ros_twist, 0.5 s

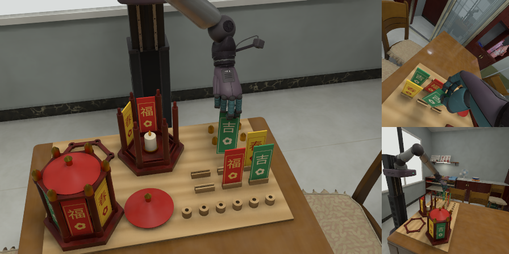R 567 173 1030, 1 1 -100, 100 -6 1, 0, tips 17 43 122, 22 58 122, 4 57 121, -10 40 66, -21 39 60. Base. Camera 1427 -115 1756, -74 15 -65, 19 98 0

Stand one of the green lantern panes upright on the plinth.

twist: {linear: {x: -0.180, y: -0.032, z: 0.018}, angular: {x: 0.01, y: -0.03, z: -0.67}}
gripper: {position: 0.000}
thumb: {thumb_x: 0.000, thumb_y: 0.000, thumb_z: 0.000}
index: {index_x: 0.000, index_y: 0.000, index_z: 0.000}
middle: {middle_x: 0.000, middle_y: 0.000, middle_z: 0.000}
ring: {ring_x: 0.000, ring_y: 0.000, ring_z: 0.000}
little: {little_x: 0.000, little_y: 0.000, little_z: 0.000}
cmd_vel: {linear: {x: 0.000, y: 0.000}, angular: {z: 0.000}}
